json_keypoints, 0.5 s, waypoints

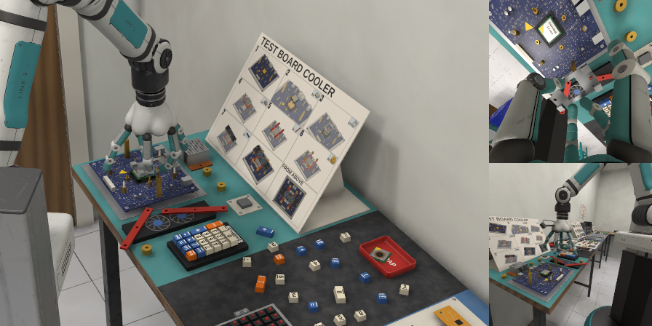R 473 -206 121, -1 0 -100, -84 -54 1, 39, tips 0 -29 147, 89 -29 145, 12 24 146, -12 24 146, -90 -29 145. Base. Camera -953 -409 1085, 83 1 -56, 3 -100 4
{"arm": {"points": [474.3, -205.6, 241.5, 497.4, -189.9, 121.1, 447.9, -221.4, 121.8], "thumb": [0.0, -28.5, 146.5], "index": [89.2, -29.1, 144.8], "middle": [12.2, 23.7, 145.7], "ring": [-12.3, 23.8, 145.6], "little": [-89.6, -29.0, 145.1]}, "base": [0.0, 0.0, 0.000]}

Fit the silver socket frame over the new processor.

{"arm": {"points": [566.6, -166.7, 195.6, 584.3, -154.5, 75.5, 547.5, -178.0, 75.6], "thumb": [0.0, -12.1, 139.2], "index": [88.9, -28.9, 145.0], "middle": [9.1, 11.8, 140.6], "ring": [-8.2, 11.2, 139.8], "little": [-89.3, -28.8, 145.3]}, "base": [0.1, 0.0, 0.000]}
